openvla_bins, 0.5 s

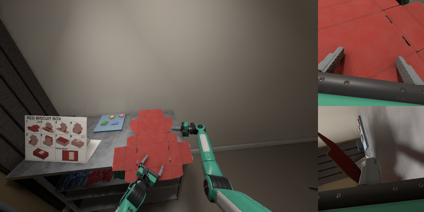R 118 187 871, -92 3 40, 22 87 44, 0. L -32 365 686, 37 -28 89, 85 48 -21, 108. Base. Camera 1543, 0 -85 -52

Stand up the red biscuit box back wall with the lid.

76 129 127 128 128 128 0 127 127 129 109 128 126 250 128 128 128
